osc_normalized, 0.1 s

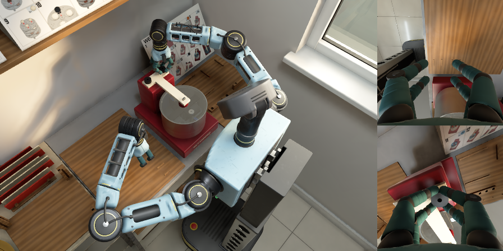R 591 -179 278, 0 0 -100, -46 -89 0, 0, tips 19 -10 128, 19 6 128, -19 12 129, -19 -14 130. L 359 210 269, 0 0 -100, 100 -9 0, 43, tips 19 30 131, 19 -29 131, -19 -29 131, -19 29 131. Base. Camera -91 482 1311, 32 -41 -85, -78 -63 1

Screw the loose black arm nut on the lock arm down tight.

[0.000, 0.000, 0.000, -0.002, -0.001, 0.116, 0.96, 0.000, -0.020, 0.000, 0.000, 0.007, 0.000, 0.000, 0.014, 0.001, 0.000, -0.021, 0.000, 0.000, 0.000, 0.000, 0.000, 0.000, 0.000, 0.24, 0.000, 0.000, 0.000, 0.000, 0.000, 0.000, 0.000, 0.000, 0.000, 0.000, 0.000, 0.000, 0.000, 0.000, 0.000]
